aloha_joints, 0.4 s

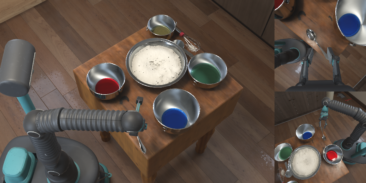R joints 0 -4 85 24 98 -84, 446 91 922, 2 40 -92, 100 -5 0, 44. Torso joints 155. Camera 542 -569 2252, -7 53 -85, 99 13 -1
[0.004, -0.073, 1.478, 0.414, 1.707, -1.462, 0.46, 0.155]

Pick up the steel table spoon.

[0.053, 0.044, 1.537, 0.586, 1.856, -1.985, 0.46, 0.155]
